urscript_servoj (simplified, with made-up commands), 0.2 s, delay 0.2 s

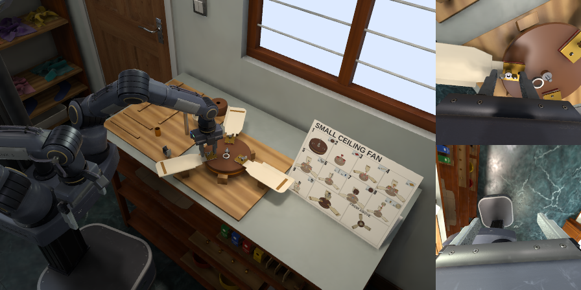R joints -4 7 15 91 -21 90 20, 395 -207 399, 0 0 -100, 0 -100 0, 110. L joints -22 57 -69 94 44 54 81, 477 361 108, 0 -1 -100, 72 70 0, 42. Torso joints 578. Base. Camera 948 -627 1201, -29 66 -69, 92 39 -1
right: servoj([-0.0675, 0.1176, 0.2591, 1.5798, -0.3610, 1.5651, 0.3514])
right: rq_move(0)
left: servoj([-0.3876, 0.9968, -1.1983, 1.6349, 0.7736, 0.9354, 1.4097])
left: rq_move(157)
set_torso([0.578])
set_base([0.000, 0.000, 0.0000])

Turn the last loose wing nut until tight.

left: servoj([-0.3873, 1.0031, -1.2033, 1.6335, 0.7813, 0.9397, 1.4531])
left: rq_move(255)
